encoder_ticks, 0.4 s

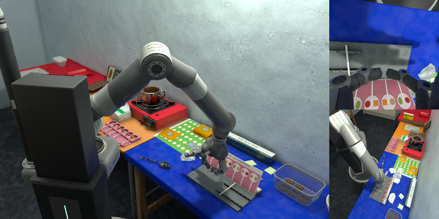R joints 89 41 20 103 -22 51 -134, 239 -492 78, 9 13 -99, 59 79 15, 7, tips 0 -16 157, 30 124 157, 0 14 160, -30 122 160. Torso joints 631. Base. Camera -798 -481 917, 87 17 -46, 18 -98 -1
3061,2520,2271,3216,1801,2623,528,7,0,-16,157,30,124,157,0,14,160,-30,122,160,631,0,0,2048

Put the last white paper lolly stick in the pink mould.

3095,2615,2247,3079,1775,2675,456,7,0,-16,157,30,125,157,0,15,160,-30,126,156,631,0,0,2048
